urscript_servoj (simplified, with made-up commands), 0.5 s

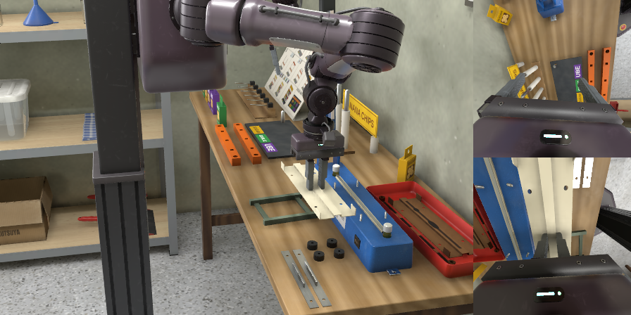R joints 86 37 -114 121 -68 -16 80, 328 -122 115, 0 1 -100, -100 -3 0, 17. L joints 134 79 -131 126 -74 4 -150, 411 302 281, 19 -11 -98, -94 27 -22, 110. Torso joints 788. Base. Camera -105 -1372 726, 18 91 -38, 98 -20 -1
right: servoj([1.4982, 0.6408, -1.9919, 2.1145, -1.1893, -0.2837, 1.3992])
right: rq_move(216)
left: servoj([2.3378, 1.3710, -2.2924, 2.2059, -1.2989, 0.0673, -2.6156])
left: rq_move(0)
set_torso([0.788])
set_base([0.000, 0.000, 0.0000])

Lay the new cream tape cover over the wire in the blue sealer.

right: servoj([1.5260, 0.6068, -1.9747, 1.8084, -1.1532, -0.1366, 1.1806])
right: rq_move(223)
left: servoj([2.3367, 1.3730, -2.2938, 2.2081, -1.2980, 0.0637, -2.6153])
set_torso([0.789])
set_base([0.000, 0.000, 0.0002])
